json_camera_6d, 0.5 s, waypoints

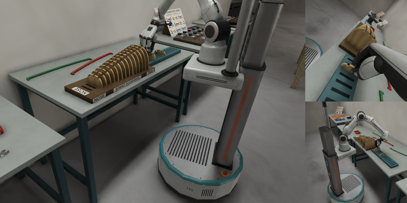R -22 -378 1591, -5 86 51, -56 40 -73, 3, tips 21 54 176, 34 79 178, 8 78 178, -14 58 86, -30 57 78. Base. Camera 1381, 6 -86 -51
{"arm": {"position": [-0.022, -0.378, 1.591], "rotation": [0.828, 0.324, -0.457, -0.558, 0.402, -0.726], "gripper": 0.003, "thumb": [0.021, 0.054, 0.176], "index": [0.034, 0.079, 0.178], "middle": [0.008, 0.078, 0.178], "ring": [-0.014, 0.058, 0.086], "little": [-0.030, 0.057, 0.078]}, "base": [0.000, 0.000, 0.000]}

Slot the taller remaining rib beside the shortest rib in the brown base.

{"arm": {"position": [-0.022, -0.396, 1.580], "rotation": [0.828, 0.324, -0.458, -0.558, 0.401, -0.726], "gripper": 0.000, "thumb": [0.023, 0.069, 0.171], "index": [0.032, 0.072, 0.176], "middle": [0.008, 0.072, 0.174], "ring": [-0.015, 0.059, 0.081], "little": [-0.030, 0.059, 0.073]}, "base": [0.000, 0.000, 0.000]}
